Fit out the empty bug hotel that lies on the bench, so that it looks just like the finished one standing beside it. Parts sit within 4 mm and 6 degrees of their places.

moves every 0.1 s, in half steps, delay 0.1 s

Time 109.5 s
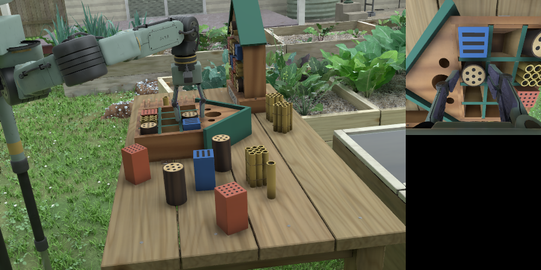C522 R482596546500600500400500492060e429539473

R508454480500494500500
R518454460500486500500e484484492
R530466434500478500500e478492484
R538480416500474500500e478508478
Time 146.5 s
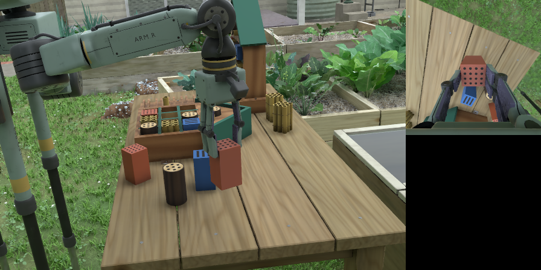C522 R501576447500600500409500459048e412534455

R484476606502508502500e486476506
R482484610502508500500e488478506
R482492610502508500500e494484506
R482498608500508500500e500484506
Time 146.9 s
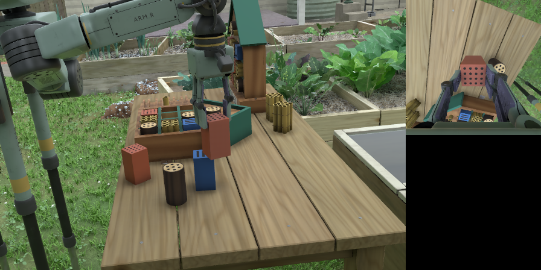C522 R498571467500600500407500464048e410529456

R484500610502508500500e506482508
R484500612502508500500e518498504
R482498612502508502500e530512502
R482498610502508502500e534502508
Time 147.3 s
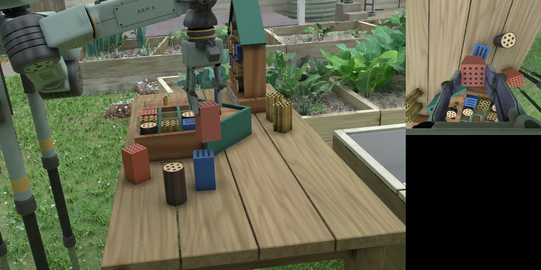C522 R494571490500600499405500470048e411527458

R484500608502508500500e532484516
R482500612500508500500e542492516
R482498610500508500500e556504516
R484498610502508500500e556496522
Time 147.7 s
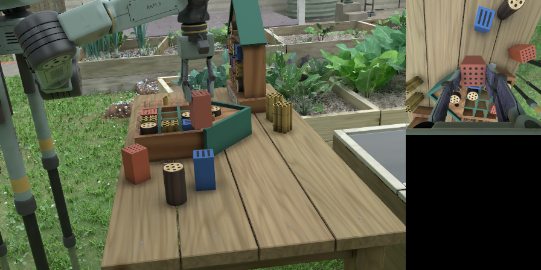C522 R489571517500600499403500477048e422526461

R484498606502508500500e560496528
R482498608502508500500e568502532
R484500610502508500500e572496540
R484500610500508500500e580502548
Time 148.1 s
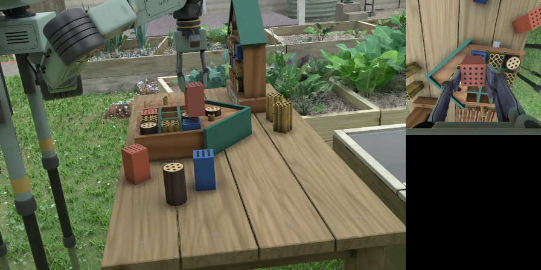C522 R486571537500600500402500482048e432525466

R482502610500508500500e580502554
R482504608502508500500e582512560
R484506604502508500500e572504566
R486512590500508500500e560502562
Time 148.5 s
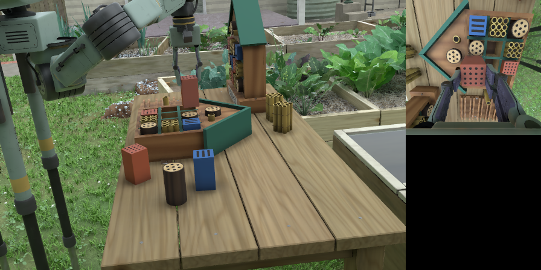C522 R482572561500600499401500488048e449526478

R490516568500506500500e552516548
R494518540e538528526
R498518516e516518508
R500514502e504510498
